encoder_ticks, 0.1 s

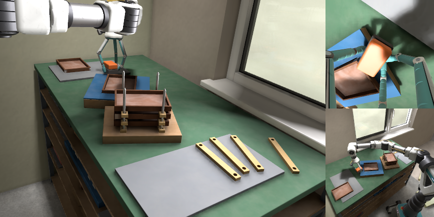R joints 87 46 -80 54 -97 99 -116, 641 -384 860, -15 -1 -99, 54 -84 -7, 35, tips 0 -43 199, 5 14 194, -4 14 194. Torso joints 299. Base. Camera -606 -573 1290, 90 -4 -44, -1 -100 8
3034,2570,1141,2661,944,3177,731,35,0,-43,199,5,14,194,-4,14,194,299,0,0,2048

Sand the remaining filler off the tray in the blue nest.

3029,2596,1142,2668,944,3172,716,20,0,-9,191,-5,-6,187,4,-10,186,299,0,0,2048
